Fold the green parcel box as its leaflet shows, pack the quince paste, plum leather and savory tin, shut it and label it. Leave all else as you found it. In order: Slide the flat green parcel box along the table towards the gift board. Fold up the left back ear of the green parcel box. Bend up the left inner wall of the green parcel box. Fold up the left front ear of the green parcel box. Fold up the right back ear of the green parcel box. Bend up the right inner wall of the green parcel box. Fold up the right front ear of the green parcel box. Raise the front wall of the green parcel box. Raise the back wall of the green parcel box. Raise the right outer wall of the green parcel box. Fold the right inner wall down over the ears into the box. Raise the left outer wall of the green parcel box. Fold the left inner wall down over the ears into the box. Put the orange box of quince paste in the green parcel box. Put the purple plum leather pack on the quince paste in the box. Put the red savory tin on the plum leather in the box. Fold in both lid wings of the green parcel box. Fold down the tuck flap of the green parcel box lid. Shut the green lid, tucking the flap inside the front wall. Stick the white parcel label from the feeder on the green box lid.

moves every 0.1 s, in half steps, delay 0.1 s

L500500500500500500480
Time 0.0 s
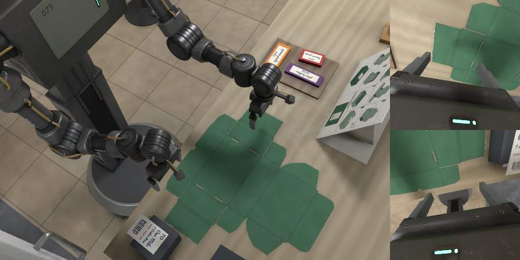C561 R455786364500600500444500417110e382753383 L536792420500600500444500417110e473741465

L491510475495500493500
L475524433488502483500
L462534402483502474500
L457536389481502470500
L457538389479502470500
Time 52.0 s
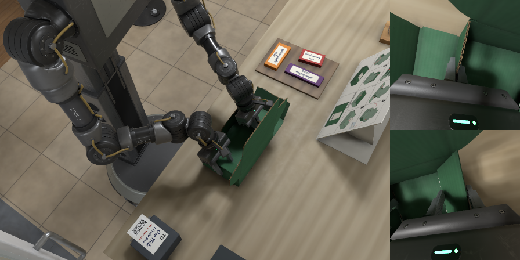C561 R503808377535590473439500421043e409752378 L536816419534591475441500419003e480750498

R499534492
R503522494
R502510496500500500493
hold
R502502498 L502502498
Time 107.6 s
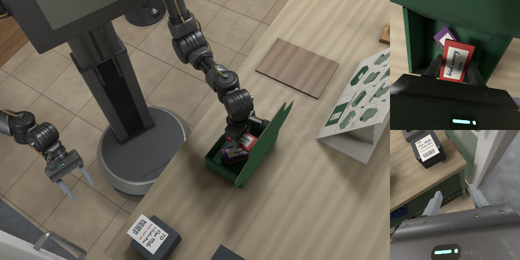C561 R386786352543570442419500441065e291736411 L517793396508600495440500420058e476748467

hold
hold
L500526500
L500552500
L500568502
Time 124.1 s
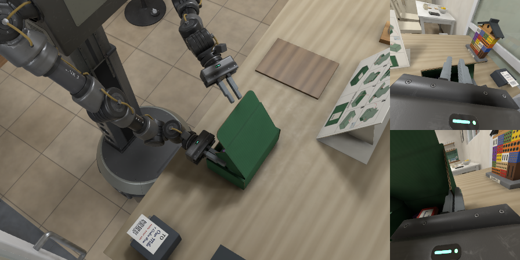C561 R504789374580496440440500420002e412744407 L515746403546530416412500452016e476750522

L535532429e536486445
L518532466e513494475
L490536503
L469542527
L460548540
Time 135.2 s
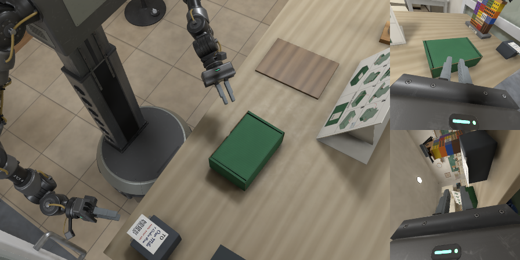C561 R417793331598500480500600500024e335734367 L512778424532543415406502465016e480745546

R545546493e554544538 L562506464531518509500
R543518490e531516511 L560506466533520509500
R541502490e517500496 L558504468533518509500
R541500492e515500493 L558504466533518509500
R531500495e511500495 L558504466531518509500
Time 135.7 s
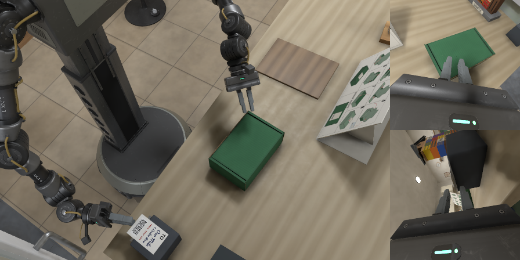C561 R428799329598500481500600500024e344741371 L527780415516566427402502481016e503735529

R519500496e504500496 L556504467529518509500
R506500499e500498500 L534504481521512508500
L511500493
L498498502502502500500
R498498502500500500476
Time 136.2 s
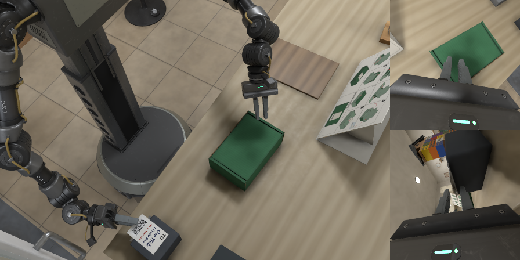C561 R430799328598500481500600500024e345741371 L535781410507577436401500489016e512727515

hold
hold
hold
R500500500
hold
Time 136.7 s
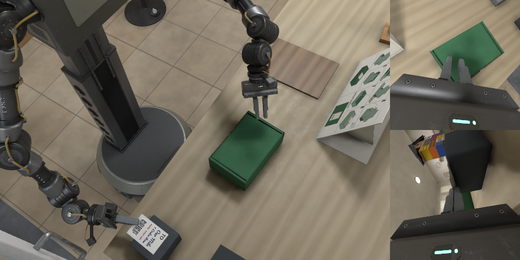C561 R430799328598500481500600500000e345741371 L535781410507577436401500489016e512727515

hold
R500492500
R498482502
R492464501
R489454507
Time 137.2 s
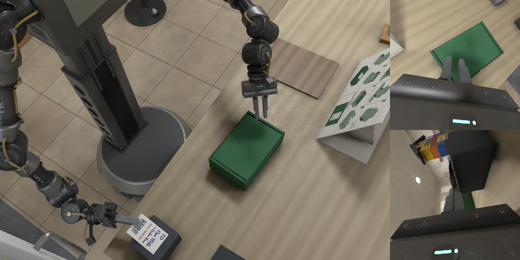C561 R430796329598500480500600500000e341738369 L535781411507576436401500489016e512727515

R519462528
R557482556
R583494569
R589496571500502500500e537518508
R585496571
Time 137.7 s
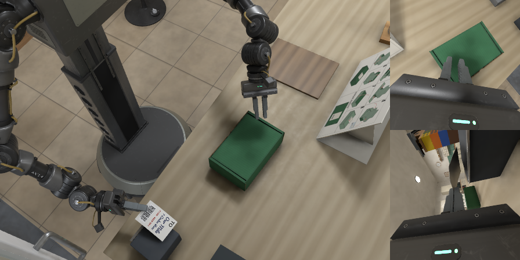C561 R443791341598500480500600500000e341737367 L535781411507576436401500489016e512727515

R583496571
R581496571
R583496571
R585496571e556526526
R585496569e561524528
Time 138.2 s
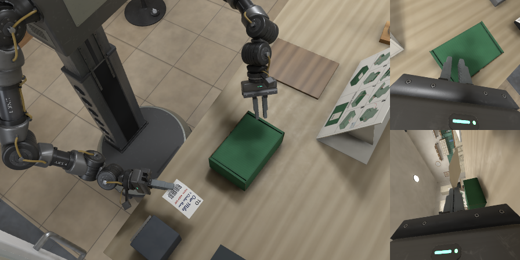C561 R464790358598500479500600500000e353743373 L535780411507576436401500489016e512727515

R583496569500502500500e563524533
R583496569
R581496571
R583496571
R583498569
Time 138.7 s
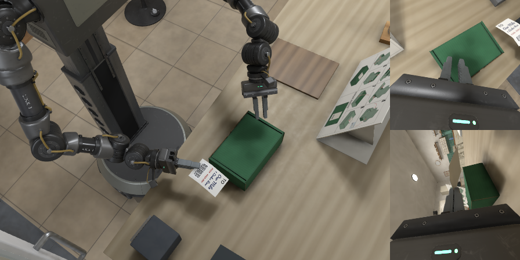C561 R485789375598499478501600500000e369749383 L535780411507576436401500489016e512727515

R583496569e577510550
R583496569500502502500e579506552
R581496569
R583496571
R578496566
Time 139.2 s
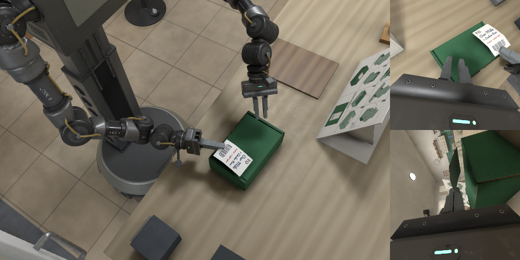C561 R507788392597500478500600500000e389751397 L535781411507576436401500489016e512727515

R552498544
R520500518
hold
hold
hold
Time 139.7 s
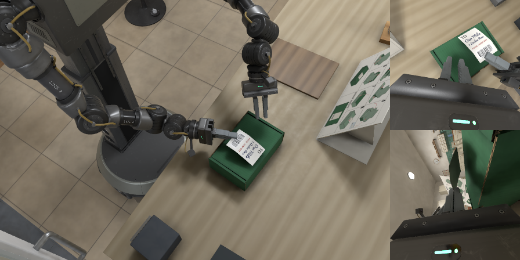C561 R513788397597500478500600500000e396750403 L535780411507576436401500489016e512727515

hold
hold
L502500502
hold
hold
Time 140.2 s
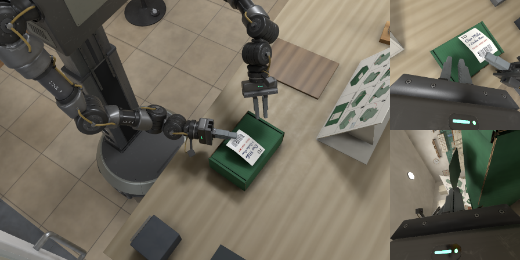C561 R513788397597500478500600500000e396750403 L535781411507576436401500489016e512727515

hold
hold
R496512502500498500500 L490516465
R494524503500496500500 L479532429
R494528501504496502500 L471540407
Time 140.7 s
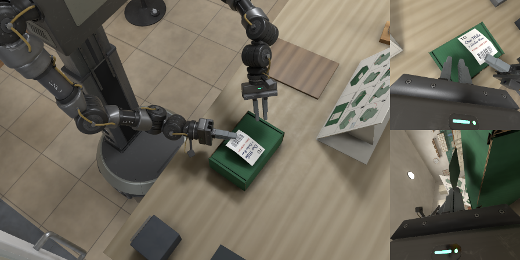C561 R513790398598500479500600500000e396750404 L533783405507576436401500490016e510728509

R496522498505498507500 L473540407
R498516500509500511500 L473538409
R498514504511500515500 L472538419
R498510504512500515500e487500474 L483522448
R496510502511500515500e489498473 L492512479
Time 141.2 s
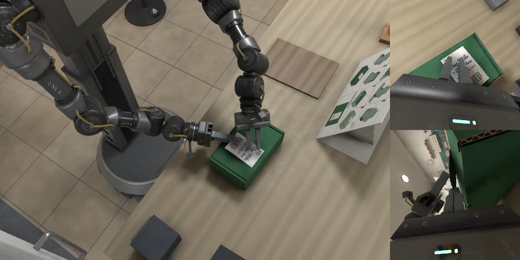C561 R512794398597511480490599507000e394750401 L526793384506576436401500490016e503727488

L502512498
R500502502504500504500 L502524502
L500526500
R500498502500500500511 L498522500
R498494500
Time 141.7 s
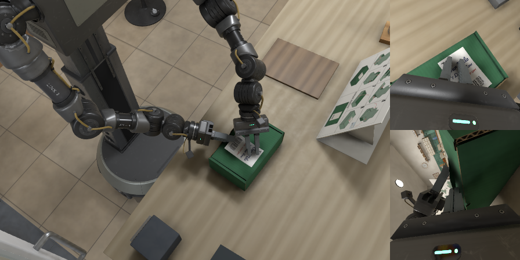C561 R512795398597516480486598511004e393750399 L527796384507576436401500490016e502727486

R498488500 L498512500
hold
R494496501
R469490505
R441478510498500498500 L498508502
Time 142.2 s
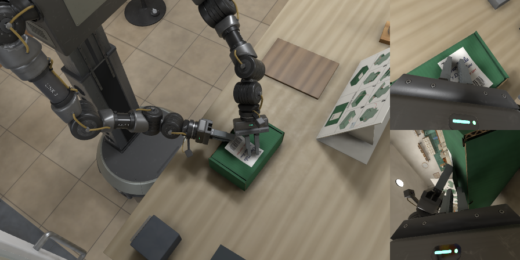C561 R510792399597515480486599510011e390751398 L527797384507576435401501489016e501728486

R418460512498500496500 L491496505
R413444507496500496540 L483486510
R410440493498500496540e409494448 L468484523
R408446476498500498540 L458494536
R408456460498500498540 L467512531
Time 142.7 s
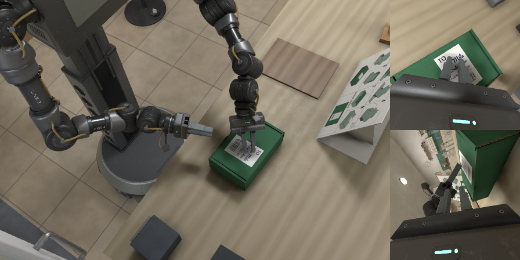C561 R488781399597513480488599509036e367751388 L521795388507577436401500490016e501731494

R416464453498500498535 L485524512
R448478462 L496520500
L498508500
R500498496 L491496505
L485484512
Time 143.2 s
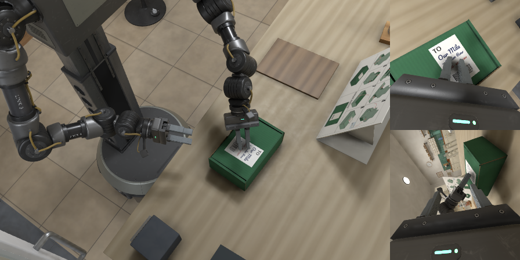C561 R476776392597512480489599508071e356747381 L519797390507576436401501489016e500733497

L469482525
L456492534e496514544
L463512526e493514531
R500500500 L485524512
L496522502
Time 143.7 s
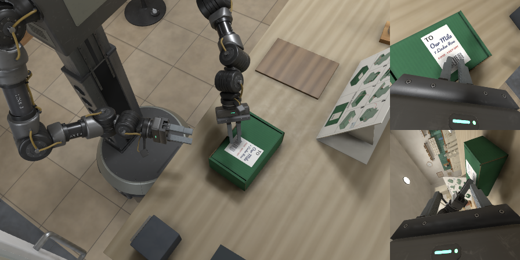C561 R476775392597512480489599508071e355748381 L512797396507576436401500489016e499736504

L500506498
L498484500
L499460506502500500540
L500442536500500500540
L498442574500500500540
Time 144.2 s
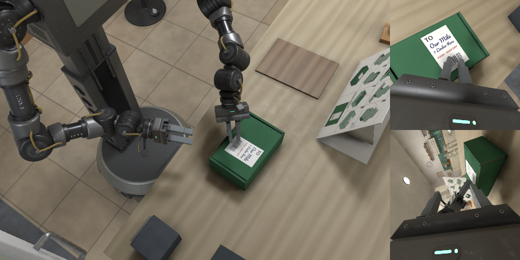C561 R476776392597512480489599508071e356748381 L512791398507577436401500489030e500736507

L496446598500500500540
L498446594
L500466560
L500486524
hold
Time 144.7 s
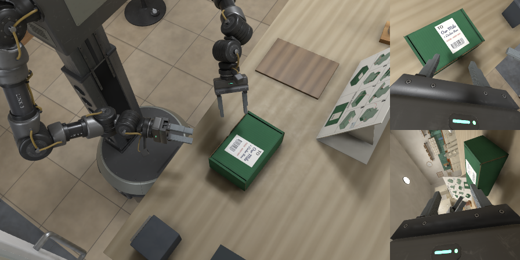C561 R476775393597512480489599508071e356748381 L512781416507576436401501489070e504735524

hold
hold
hold
hold
hold
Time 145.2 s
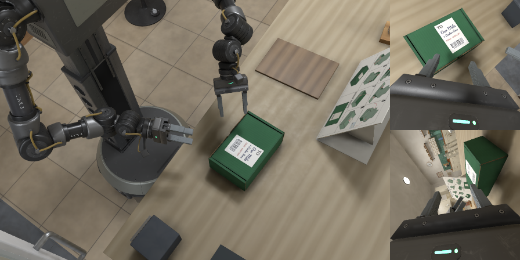C561 R476776392597512480489599508071e356748381 L511781416507576436401500489070e504735524

hold
hold
hold
L500500500
hold
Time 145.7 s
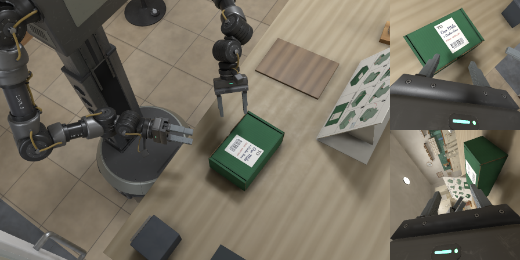C561 R476776392597512480489599508071e356748381 L511781415507577436401500489070e504735524

hold
hold
hold
hold
hold
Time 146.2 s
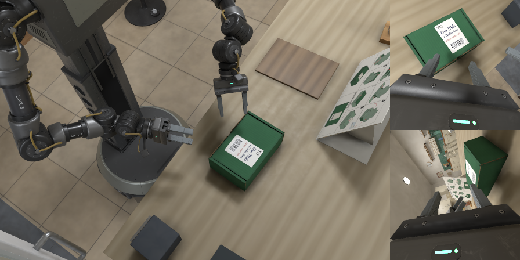C561 R476776392597512480489599508071e356748381 L511781415507577436401500489070e504735524

hold
hold
hold
hold
hold
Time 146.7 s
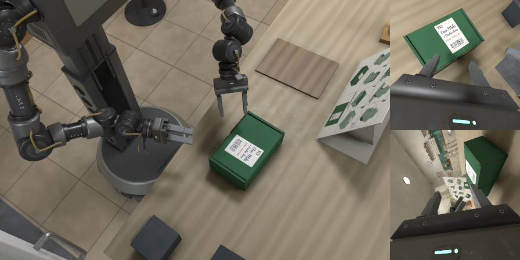C561 R476776392597512480489599508071e356748381 L511781415507577436401500489070e504735524

done
